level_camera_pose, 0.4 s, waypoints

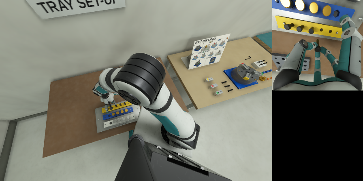R -218 755 237, 0 100 1, -88 0 47, 12, tips 0 -14 145, 89 -29 145, 8 11 146, -8 11 146, -93 -30 144. Base. Head 18 66. Camera 875, 0 91 41, 100 0 0
R446689309500600501412500547012t500500500i500500500m500500500r500500500l500500500 B500500500 E500500

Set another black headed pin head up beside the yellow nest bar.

R445695300500600500410500545000t500516490m490487490r509487491
